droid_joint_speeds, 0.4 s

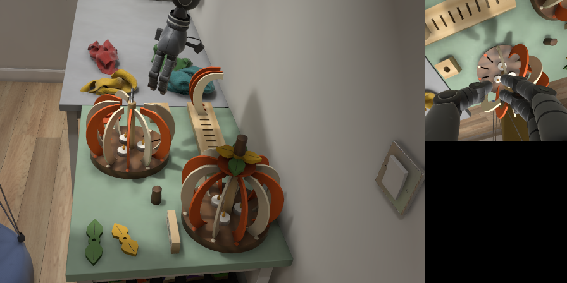R joints 117 21 -123 102 -64 30 -78, 720 -61 239, -18 1 -98, -40 -92 6, 12, tips 0 -18 177, 15 17 179, -15 17 178. Torso joints 690. Base. Camera 580 -1170 830, 23 79 -57, 97 -19 13

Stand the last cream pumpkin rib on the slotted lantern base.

[-0.27, 0.01, 0.33, -0.29, -0.03, -0.15, 1.72, 0.92, 0.000, 0.000, 0.000, 0.000, 0.000, 0.000, 0.000, 0.000, 0.000, -0.002, 0.000, 0.000, 0.000]
